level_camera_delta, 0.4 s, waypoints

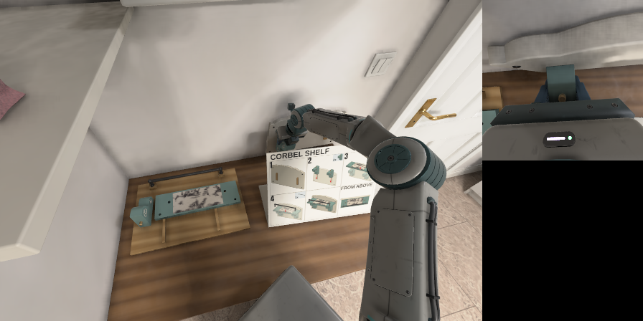R 191 629 633, -9 91 40, 98 0 22, 40. Base. Head 50 50. Camera 761, 0 77 64, 100 0 0

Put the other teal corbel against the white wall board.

R499502501499500500518 B500500500
